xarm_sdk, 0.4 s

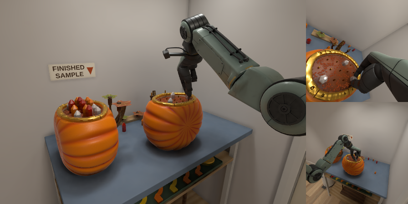R 635 -269 234, -16 -15 -98, 73 -68 -2, 3, tips 21 40 148, 22 70 150, 8 54 76, -13 52 68. Base. Camera 272 337 414, 64 -70 -31, -73 -68 2
arm.set_servo_cartesian([635.4, -269.1, 233.8, -179.0, 12.8, 47.0])
arm.set_gripper_position(21)
arm.move_thumb(20.6, 40.1, 148.3)
arm.move_index(21.9, 69.6, 150.0)
arm.move_middle(8.3, 54.5, 75.8)
arm.move_ring(-13.3, 51.9, 67.6)
base.move(0.0, 0.0, 0.0)

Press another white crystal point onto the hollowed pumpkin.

arm.set_servo_cartesian([637.8, -272.9, 236.1, -166.9, 13.9, 47.4])
arm.set_gripper_position(0)
arm.move_thumb(23.1, 56.3, 143.2)
arm.move_index(24.4, 54.4, 144.2)
arm.move_middle(8.2, 54.0, 76.0)
arm.move_ring(-13.3, 51.2, 67.9)
